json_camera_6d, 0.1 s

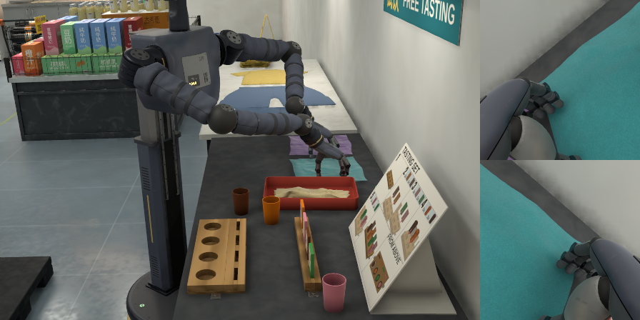R 322 49 2027, 4 92 38, 100 -6 5, 66, tips 15 6 124, 21 87 125, 4 87 125, -12 88 122, -27 88 110. L 319 -18 2209, 4 95 31, -100 2 6, 67, tips 15 -6 125, 21 -88 126, 4 -88 125, -13 -88 122, -28 -90 109. Base. Camera 785, -4 -94 -35
{"right": {"position": [0.322, 0.049, 2.027], "rotation": [-0.065, -0.376, 0.924, 0.997, -0.060, 0.046], "gripper": 0.066, "thumb": [0.015, 0.006, 0.124], "index": [0.021, 0.087, 0.125], "middle": [0.004, 0.087, 0.125], "ring": [-0.012, 0.088, 0.122], "little": [-0.027, 0.088, 0.110]}, "left": {"position": [0.319, -0.018, 2.209], "rotation": [-0.049, 0.316, -0.947, -0.998, 0.022, 0.059], "gripper": 0.067, "thumb": [0.015, -0.006, 0.125], "index": [0.021, -0.088, 0.126], "middle": [0.004, -0.088, 0.125], "ring": [-0.013, -0.088, 0.122], "little": [-0.028, -0.090, 0.109]}, "base": [0.000, 0.000, 0.000]}

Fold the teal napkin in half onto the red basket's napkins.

{"right": {"position": [0.322, 0.056, 2.029], "rotation": [-0.065, -0.376, 0.924, 0.997, -0.060, 0.046], "gripper": 0.066, "thumb": [0.015, 0.006, 0.124], "index": [0.021, 0.087, 0.125], "middle": [0.004, 0.087, 0.125], "ring": [-0.012, 0.088, 0.122], "little": [-0.027, 0.090, 0.109]}, "left": {"position": [0.319, -0.014, 2.210], "rotation": [-0.040, 0.316, -0.948, -0.998, 0.025, 0.050], "gripper": 0.067, "thumb": [0.015, -0.007, 0.125], "index": [0.021, -0.087, 0.126], "middle": [0.004, -0.088, 0.125], "ring": [-0.013, -0.088, 0.122], "little": [-0.027, -0.090, 0.109]}, "base": [0.000, 0.000, 0.000]}
